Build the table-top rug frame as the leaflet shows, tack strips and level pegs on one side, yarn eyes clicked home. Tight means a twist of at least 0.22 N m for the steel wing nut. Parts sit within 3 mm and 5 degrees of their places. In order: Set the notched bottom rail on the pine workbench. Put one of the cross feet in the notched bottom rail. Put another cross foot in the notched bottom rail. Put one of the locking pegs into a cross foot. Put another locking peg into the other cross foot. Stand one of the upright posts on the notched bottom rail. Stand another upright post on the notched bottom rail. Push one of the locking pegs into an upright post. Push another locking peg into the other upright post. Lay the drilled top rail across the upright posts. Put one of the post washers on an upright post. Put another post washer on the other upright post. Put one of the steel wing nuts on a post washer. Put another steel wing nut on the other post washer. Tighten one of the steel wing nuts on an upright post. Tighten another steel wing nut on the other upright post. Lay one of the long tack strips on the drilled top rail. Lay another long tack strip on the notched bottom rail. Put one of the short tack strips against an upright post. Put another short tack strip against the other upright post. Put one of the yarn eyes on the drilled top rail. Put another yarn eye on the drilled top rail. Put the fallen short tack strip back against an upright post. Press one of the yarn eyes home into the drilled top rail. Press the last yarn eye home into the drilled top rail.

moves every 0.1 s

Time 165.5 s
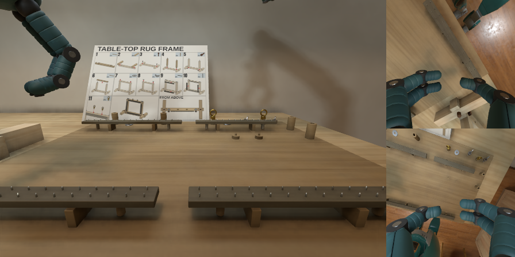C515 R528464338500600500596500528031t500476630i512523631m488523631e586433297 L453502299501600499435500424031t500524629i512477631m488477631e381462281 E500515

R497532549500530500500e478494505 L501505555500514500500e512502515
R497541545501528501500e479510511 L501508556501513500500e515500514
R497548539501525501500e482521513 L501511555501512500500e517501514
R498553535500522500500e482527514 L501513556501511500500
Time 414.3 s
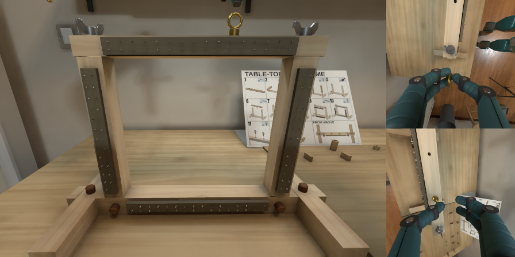C519 R515471322498590544499456590019t500481646i512517647m488518647e587429277 L454469317501600502505502400003t500511645i512492646m488491646e398432270 E500518

hold
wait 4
R500503500
R500506500
R500506500
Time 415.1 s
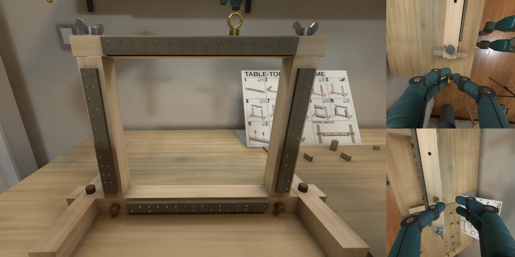C519 R514472322498590544499456590019t500481646i512517647m488518647e588430278 L454469317501600502505502400003t500511645i512492646m488491646e398432270 E500518

R500506500
R500505500
R500504500
R500504500
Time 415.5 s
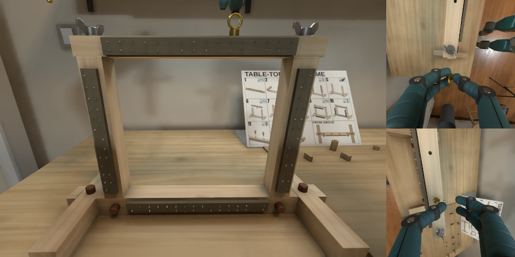C519 R514474322498590544499456590017t500484645i512517647m488518647e588431278 L454469317501600502505502400003t500511645i512492646m488491646e398432270 E500518

R500505500
R500505500t500497501
R500506500t500495502
R500506500t500494502
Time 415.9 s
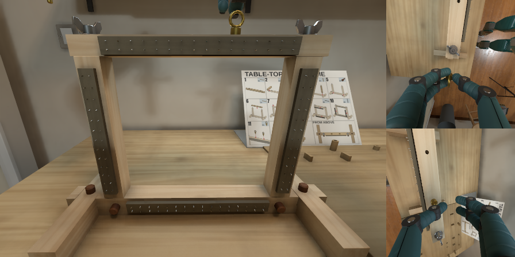C519 R514475322498590543499456590016t500484645i512517647m488518647e588431278 L454469317501600502505502400003t500511645i512492646m488491646e398432270 E500518

R501505500t500494502
R501504500 Li500506497
R500503500t500496501
R500504500e500498499
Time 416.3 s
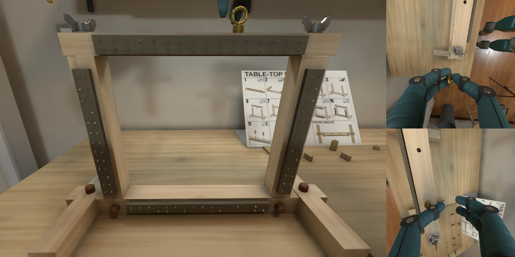C519 R514476322498590543499457590019t500481646i512517647m488518647e588432279 L454469317501600502505502400002t500511645i512493646m488491646e398432270 E500518

R500505500 Lt500494498i500504498m500506497
R500504499t500498501 Lt500496499i500503499m500505498
R500504499 Li500502499
R500504500t500499501
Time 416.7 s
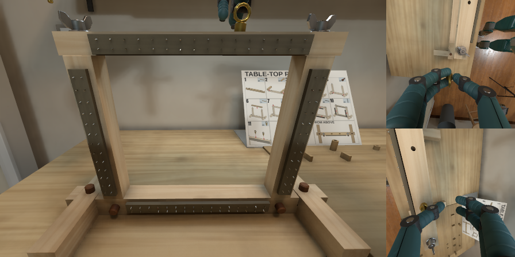C519 R514477321498590543499457590020t500480646i512517647m488518647e588431278 L454469317501600502505502400003t500512645i512493646m488491646e398432270 E500518

R500504500t500499500 Lt500495498
R500504500t500500499
hold
Rt500499500
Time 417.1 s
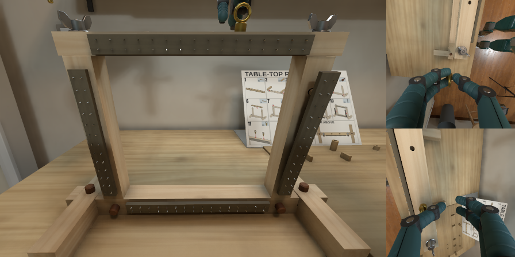C519 R514478321498590543499457590018t500482645i512517647m488518647e588432279 L454469317501600502505502400003t500512645i512493646m488491646e398432270 E500518

hold
hold
hold
hold
R501502500t500497501
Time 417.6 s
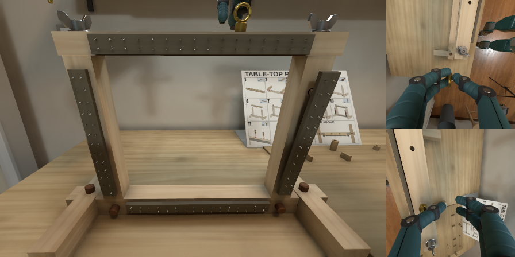C519 R514478321498590543499457590018t500483645i512517647m488518647e588432279 L454469317501600502505502400003t500512645i512493646m488491646e398432270 E500518

R501501500
R500501501
hold
R500501502
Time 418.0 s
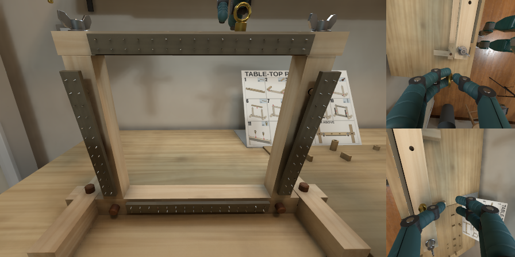C519 R514478322498590543499457590019t500481646i512517647m488518647e588432279 L454469317501600502505502400003t500512645i512493646m488491646e398432270 E500518

R501500502
R501500502
R500501503
R500501503
